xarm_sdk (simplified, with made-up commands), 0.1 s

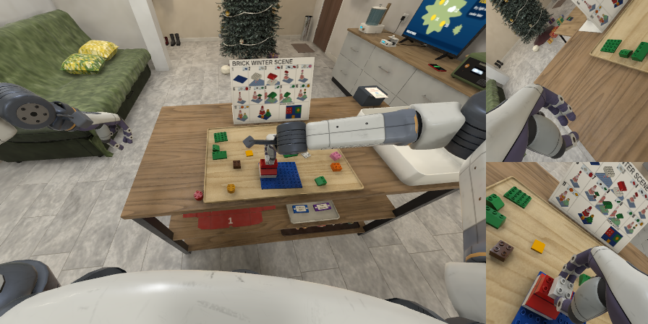R 524 -59 901, 0 -1 -100, 99 10 0, 25, tips 15 27 124, 25 67 125, 7 67 125, -10 43 56, -22 42 51. L 469 429 990, 0 0 -100, -99 17 0, 16, tips 15 -31 124, 24 -62 126, 6 -62 125, -10 -40 66, -22 -39 60. Base. Head 5 51. Camera 126 7 1364, 62 5 -78, 9 -100 0
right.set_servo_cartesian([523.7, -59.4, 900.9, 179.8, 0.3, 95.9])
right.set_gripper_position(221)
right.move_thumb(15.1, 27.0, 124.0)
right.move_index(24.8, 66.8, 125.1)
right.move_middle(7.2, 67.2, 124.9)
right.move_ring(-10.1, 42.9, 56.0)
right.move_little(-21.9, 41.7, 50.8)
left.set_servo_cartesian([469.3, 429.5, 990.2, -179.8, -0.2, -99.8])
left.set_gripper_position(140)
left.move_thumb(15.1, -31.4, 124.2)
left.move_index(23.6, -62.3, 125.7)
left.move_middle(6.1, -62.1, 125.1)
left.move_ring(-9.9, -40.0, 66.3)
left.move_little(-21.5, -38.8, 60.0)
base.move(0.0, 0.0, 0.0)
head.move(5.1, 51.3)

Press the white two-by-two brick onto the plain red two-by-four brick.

right.set_servo_cartesian([525.8, -60.2, 898.9, 180.0, 0.4, 95.9])
right.set_gripper_position(92)
right.move_thumb(21.5, 67.2, 105.0)
right.move_index(21.2, 45.2, 117.2)
right.move_middle(5.4, 46.4, 115.7)
right.move_ring(-10.2, 43.1, 55.9)
right.move_little(-21.2, 40.9, 51.5)
left.set_servo_cartesian([468.9, 429.4, 990.6, -179.8, -0.1, -99.8])
left.move_thumb(15.4, -31.7, 124.5)
left.move_index(23.6, -62.2, 125.7)
left.move_middle(6.1, -62.9, 125.7)
left.move_ring(-9.9, -40.0, 66.4)
left.move_little(-21.4, -39.4, 59.7)
base.move(-0.1, 0.0, 0.0)
